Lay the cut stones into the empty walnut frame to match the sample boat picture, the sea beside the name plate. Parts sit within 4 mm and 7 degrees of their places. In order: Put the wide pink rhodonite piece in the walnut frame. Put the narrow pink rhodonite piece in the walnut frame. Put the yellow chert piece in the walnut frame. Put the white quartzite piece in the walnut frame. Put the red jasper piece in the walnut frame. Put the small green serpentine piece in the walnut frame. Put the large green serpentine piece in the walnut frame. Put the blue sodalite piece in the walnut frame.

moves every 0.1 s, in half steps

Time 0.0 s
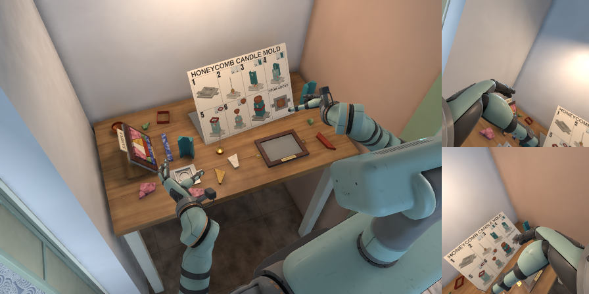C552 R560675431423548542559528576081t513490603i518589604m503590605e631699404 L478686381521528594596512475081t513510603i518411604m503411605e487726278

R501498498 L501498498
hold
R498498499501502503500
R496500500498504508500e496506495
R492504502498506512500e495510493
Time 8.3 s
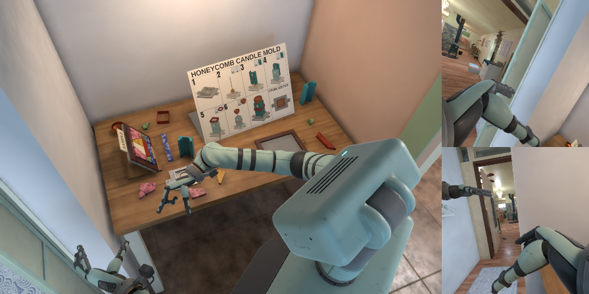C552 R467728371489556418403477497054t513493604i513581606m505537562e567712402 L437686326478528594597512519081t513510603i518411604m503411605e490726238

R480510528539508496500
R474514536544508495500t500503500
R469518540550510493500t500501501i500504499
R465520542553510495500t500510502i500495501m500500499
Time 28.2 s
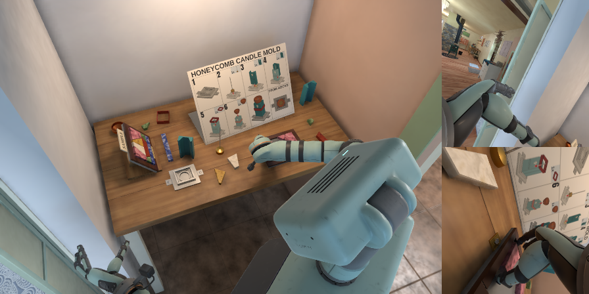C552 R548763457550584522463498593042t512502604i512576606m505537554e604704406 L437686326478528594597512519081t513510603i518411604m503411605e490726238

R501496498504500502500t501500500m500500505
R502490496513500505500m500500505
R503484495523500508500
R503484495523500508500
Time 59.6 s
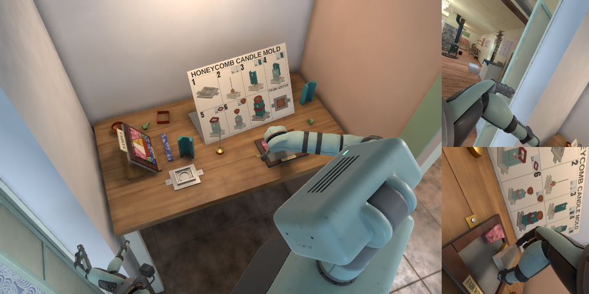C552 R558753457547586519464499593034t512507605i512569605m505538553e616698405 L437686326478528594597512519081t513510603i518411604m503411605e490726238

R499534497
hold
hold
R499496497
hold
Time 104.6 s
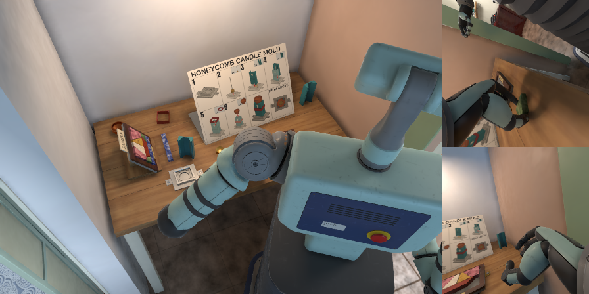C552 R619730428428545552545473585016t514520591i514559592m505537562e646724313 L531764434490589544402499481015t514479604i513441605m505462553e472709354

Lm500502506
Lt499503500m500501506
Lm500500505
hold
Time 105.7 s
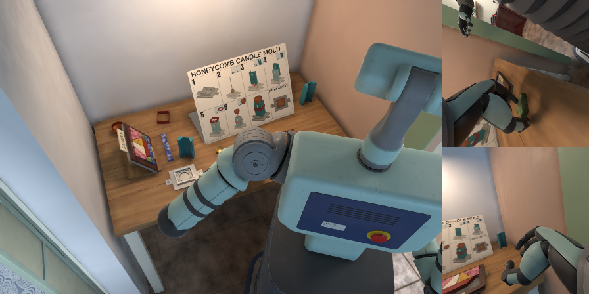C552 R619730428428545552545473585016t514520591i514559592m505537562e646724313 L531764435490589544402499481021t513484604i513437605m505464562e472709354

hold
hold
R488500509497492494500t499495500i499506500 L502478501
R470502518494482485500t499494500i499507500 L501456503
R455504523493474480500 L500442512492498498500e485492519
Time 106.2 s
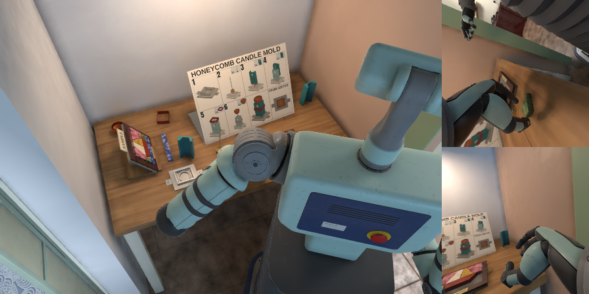C552 R616730430427550547538473588021t514516591i513563592m505537562e646726317 L531759435490589544402499481021t513484604i513437605m505464562e471708355

R445508525493468476500 L503434524485494494500
R434510525494464469500 L504428543480488491500
R424510527497460464500 L502426558474486490500
R418512524500458463500e527510597 L501426564471486486500
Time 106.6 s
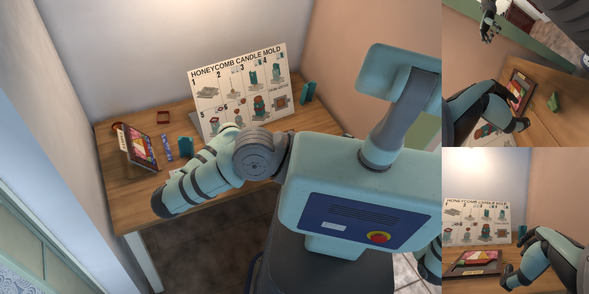C552 R603733434430565529512471595025t513514591i513566592m505537562e650730333 L531746441493594533403501474021t513484604i513437605m505464562e466705370

R416514520503458465500e533502602 L499428568472484485500
R415514517505458466500 L501430569472484485500
R414512515508458465500e513492610 L502430567474486486500
R413512514511458467500e516482616 L502430567475488484500
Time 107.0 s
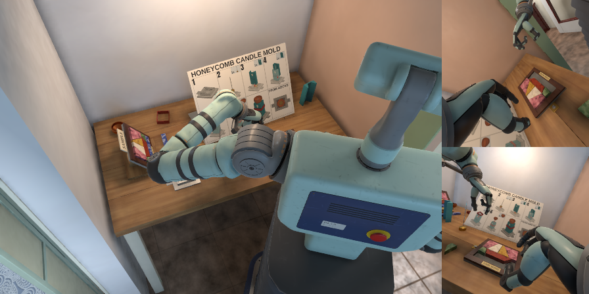C552 R582738438446584509470470591025t513514591i513566592m505537562e654730355 L531730457502600509408505462021t513484604i513437605m505464562e462696391

R414514512513458468500e516468625 L501430564476488482500
R416514508515458469500e509456628 L501430564477488483500
R416514507516458470500e489454615 L501430564479488484500
R420514504518458471500e466458595 L501430564480488482500
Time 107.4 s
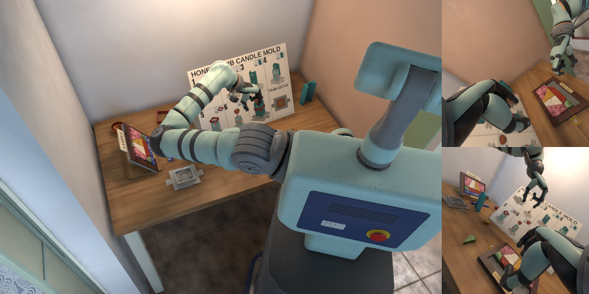C552 R564742440465594505437473573025t513514591i513566592m505537562e654722381 L531715472515599491413509452021t513484604i513437605m505464562e464688407

R421514502520458472500 L500430562480488482500
R422514500523458474500 L499428559481488480500
R425514500525458475500 L499430559481488480500
R430514498526458478500 L501432560481490480500
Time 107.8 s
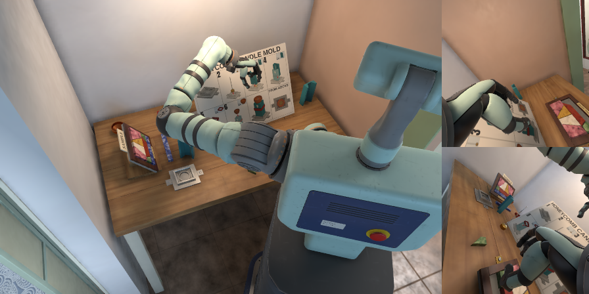C552 R547747441483598514413478545025t513514591i513566592m505537562e642713397 L531700485530593478419513443021t513484604i513437605m505464562e469681420

R435512498528458479500e446448557 L502434558483490481500
R440512497528458481500e448434561 L503442549485490482500
R446514498529458484500e448432553 L502450538488492484500
R455514496531458485500e450450532 L500462525491494488500
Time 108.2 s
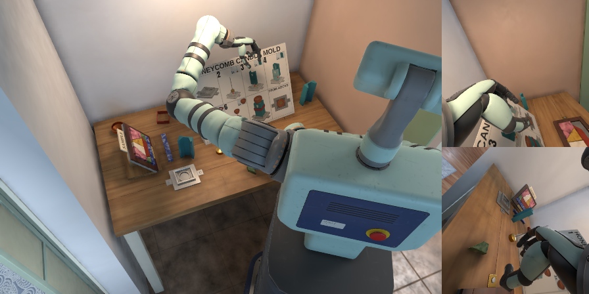C552 R534750442490595531402486511025t513514591i513566592m505537562e631701408 L532687497544584469424516436021t513484604i513437605m505464562e475675430

R463516493530460487500e456468514 L500474516492494489500
R476514494525466491500 L502484505
R489512494523470495500
R501512494517476498500
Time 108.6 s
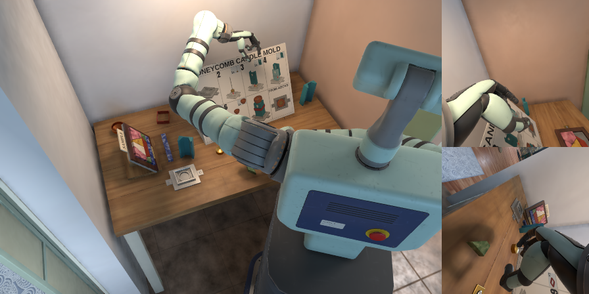C552 R528754442487587547402495482025t513514591i513566592m505537562e624696411 L531684499549581467427517434021t513484604i513437605m505464562e477674432

R509512496512484500500 L504498497
R509508496
R505502496502498501500
hold
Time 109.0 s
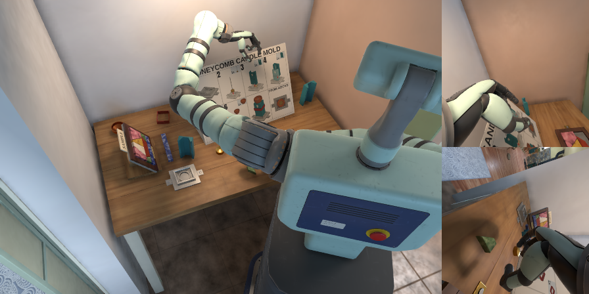C552 R529756442483585550403496475025t513514591i513566592m505537562e625695411 L532684499549581467427517434021t513484604i513437605m505464562e477674432

hold
hold
hold
R502496496 L503496495
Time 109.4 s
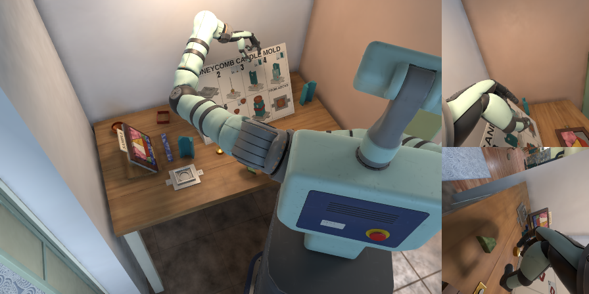C552 R529756442483585550403496475025t513514591i513566592m505537562e625696411 L532684499549581467427517434021t513484604i513437605m505464562e477674432

R503494495
hold
hold
hold
R504516484501496498500
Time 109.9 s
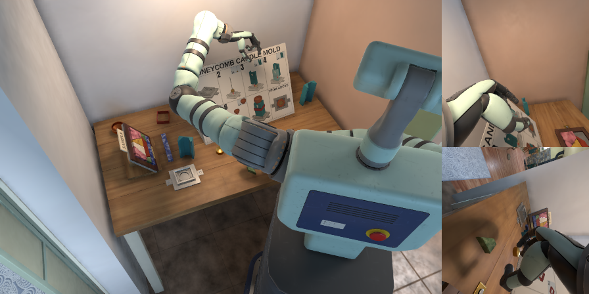C552 R529756442483585550403496475025t513514591i513566592m505537562e626696411 L532684499549581467427517434021t513484604i513437605m505464562e477674431

R508536473501492498500
R507538474500492500500
R507532483t500502500i500497500e492516489
R503524490500498500500i500497499e492514489
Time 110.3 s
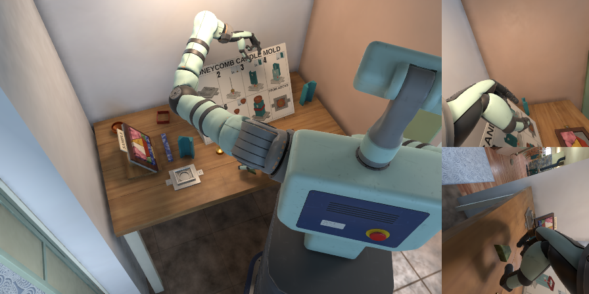C552 R530764437482585550405497470025t513514591i513565592m505537562e625699408 L532684499549581467427517434021t513484604i513437605m505464562e477674431

R503516495i500498500e490506492 L502496496
R502508496i500498499e493500496
Rt500503499i500497499m500500498e496498500
Rt500499500i500499500m500499500
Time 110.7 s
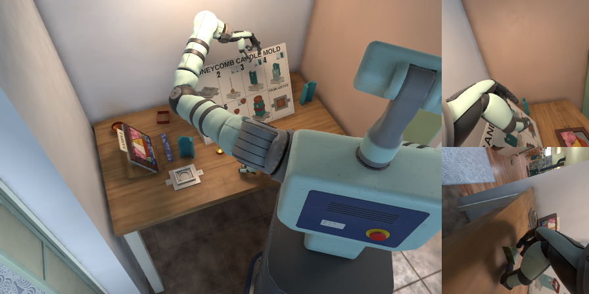C552 R530767437481585550405497470021t513516591i514562591m505537562e625700407 L532684499549581467427517434021t513484604i513437605m505464562e477674431

Rt500502500i500497500m500500499
Rt501503500i501496501m500500501
Rt501504500
Rt501504500i501496501
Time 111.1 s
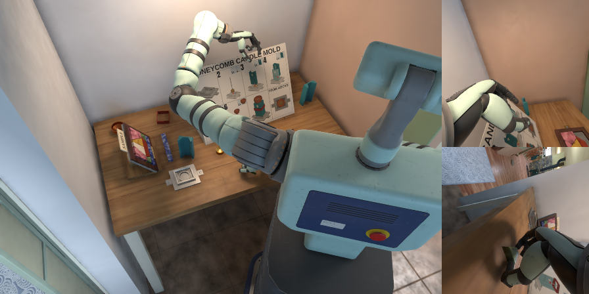C552 R530767437481585550405497470016t514519590i514558591m505537562e625700407 L532684499549581467427517434021t513484604i513437605m505464562e477674431

Rt500503500i500495500
Rt500503500i500495500
Rt500503500i500495500
Rt500499499i500499499
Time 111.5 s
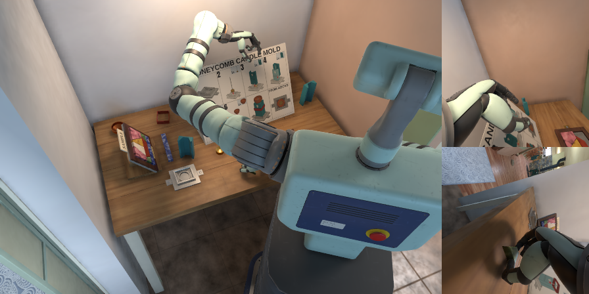C552 R530767437481585550405497470012t514521591i515555592m505537562e625700407 L532684499549581467427517434021t513484604i513437605m505464562e477674431

Rt500502499i500497498m500500499
Rt501504498i501495497m500500497
Rt501505498
Rt500506498i501493498m500500497
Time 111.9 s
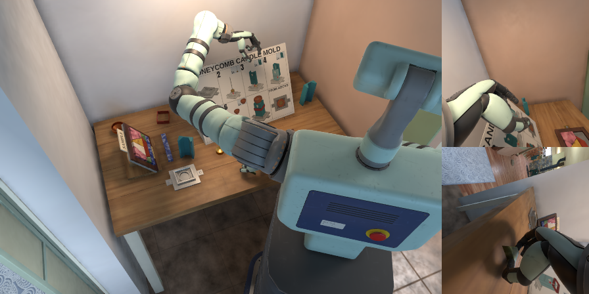C552 R530767437481585550405497470011t515522590i515554591m505537560e625700407 L532684499549581467427517434021t513484604i513437605m505464562e477674431

Rm500500497
hold
Rt500505498m500500497
R502492496
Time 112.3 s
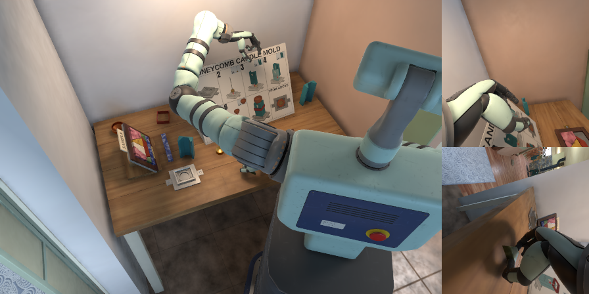C552 R530767437481585550405497470010t514523591i515554592m505537557e625700407 L532684499549581467427517434021t513484604i513437605m505464562e477674431

R501470498
R499444497500502500500m500500498
R496422498498510499500
R495404502496518498500e506478517
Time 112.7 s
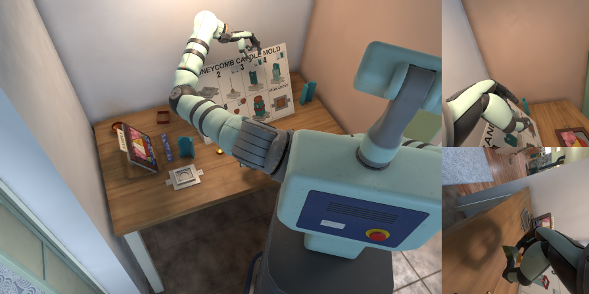C552 R529757437483585550404497473010t514523591i514554592m505537554e628698409 L532684499549581467427517434021t513484604i513437605m505464562e477674431

R496394507496532498500m500501498e499462527
R502394513496544500500e492448532
R519408515498552499500e495450529
R537426516501554498500e500452525
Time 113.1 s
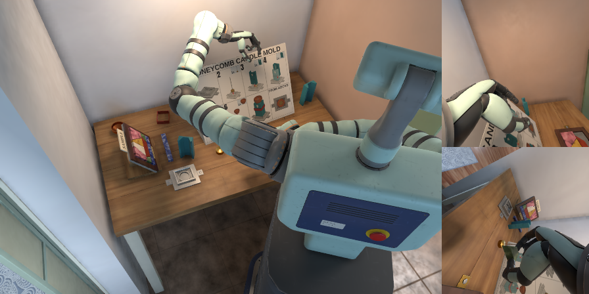C552 R531735440499587550400498503011t514523591i514554592m505538553e628689416 L532684499549581467427518434021t513484604i513437605m505464562e477674431

R558444518502554496500e508446527
R574456520501554494500e515444527
R586472522500556491500e520478513
R589488524499556490500
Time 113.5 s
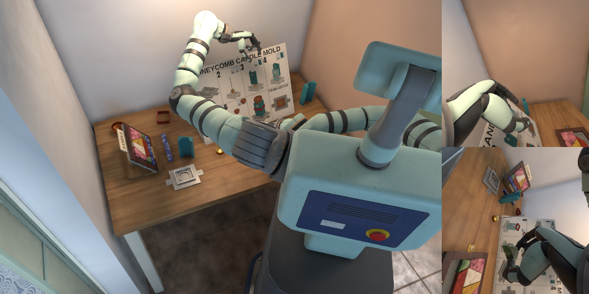C552 R547726445522586546410501543011t514523591i514554592m505538553e632680420 L532684499549581467427517434021t513484604i513437605m505464562e477674431

R590506527499554490500
R588518530499554493500
R584538535501554494500
R578558536502554496500
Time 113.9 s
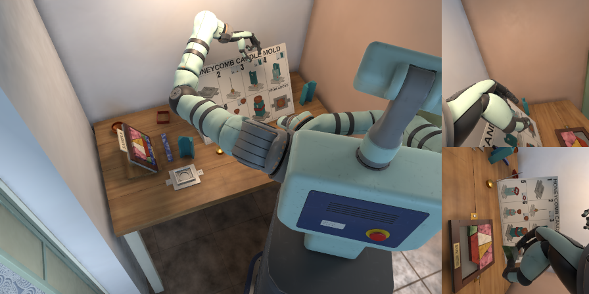C552 R566730452542585532434504575011t514523591i515554592m505538553e638686419 L532684499549581467427517434021t513484604i513437605m505464562e477674431

R569578531506550501500e507540479
R561590527509542505500e504540477
R545588518507530504500e499536477
R529580509505518503500e494530481
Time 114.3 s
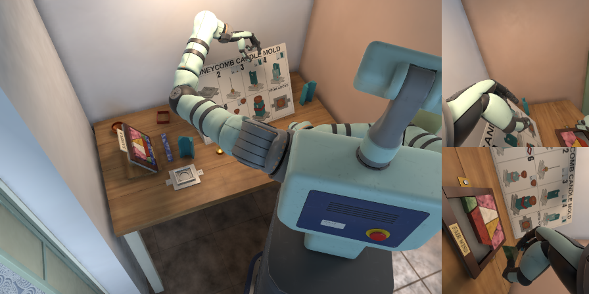C552 R579748458548585521460499592011t514523591i514554592m505538553e639694414 L532684499549581467427517434021t513484604i513437605m505464562e477674431

R517564502503510504500e492522486
R510546499e491514491
R505524498502502501500
hold
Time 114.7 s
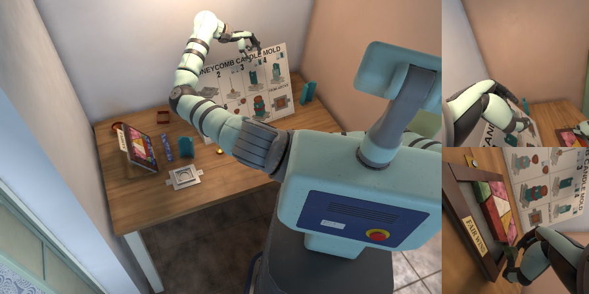C552 R581758459548585520465497594011t514523591i514554592m505538553e638698411 L532684499549581467427517434021t513484604i513437605m505464562e477674431

hold
R502498496
hold
hold
R501506498500494500500
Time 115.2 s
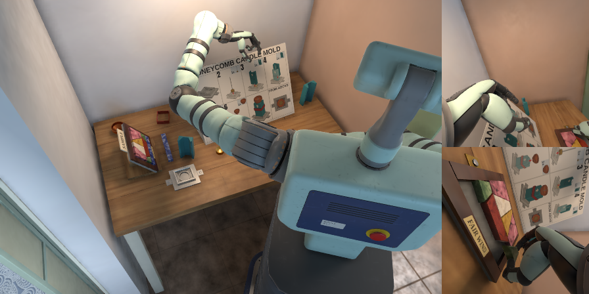C552 R581759459548585521465497594011t514523591i514554592m505538553e638698411 L532684499549581467427517434021t513484604i513437605m505464562e477674431

R501516498500490500500
R504520497
R504518497500498500500i502492496
R505510498
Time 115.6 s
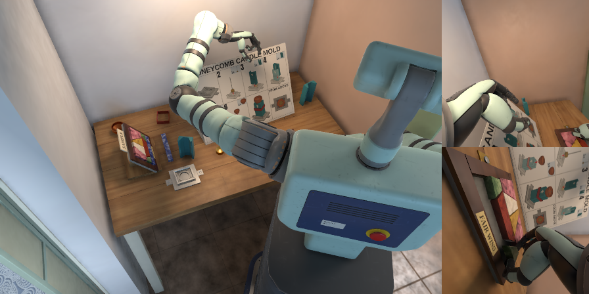C552 R581763459547585523461497592011t514523591i514554592m505538553e638698411 L532684499549581467427517434021t513484604i513437605m505464562e477674431

R507504499t500504498i501494497
Rt500501499i500498499
R505502498t500499500i499501500
Rt500498500i500501500
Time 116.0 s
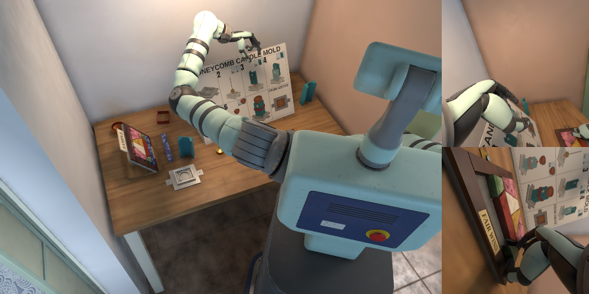C552 R581764459547585523460497592011t514522591i514554592m505538553e638698411 L532684499549581467427518434021t513484604i513437605m505464562e477674431

Rt500497500i500502500
Ri500503501
Rt499497500i499504501
Ri499505501
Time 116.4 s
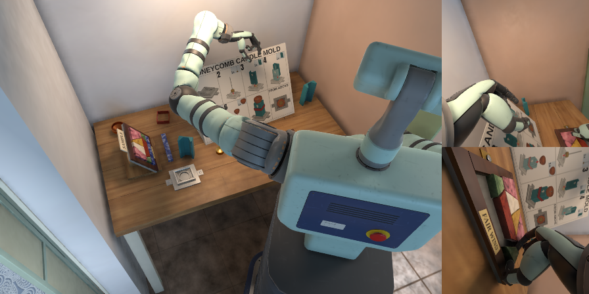C552 R581764459547585523460497592015t514519591i515555591m505538553e638699411 L532684499549581467427517434021t513484604i513437605m505464562e477674431

Ri499506501
Rt500501500
R502500501503500499500i499506501
R499496497518500505500
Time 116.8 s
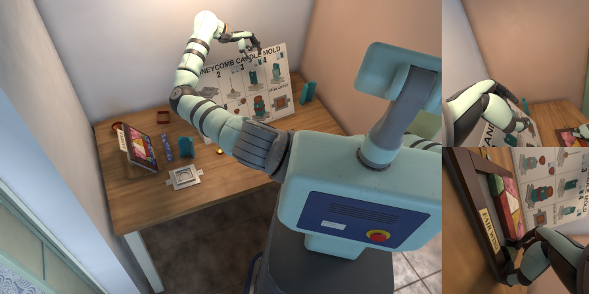C552 R582764459546585526460494592017t514519591i514559592m505538553e638699411 L532684499549581467427517434021t513484604i513437605m505464562e477674431

R497492496532500513500i499505502
R497490494532500513500i500501501e506514489
R495490493525500509500i500498500e498510492
R494494503514500503500m500499502e490504497
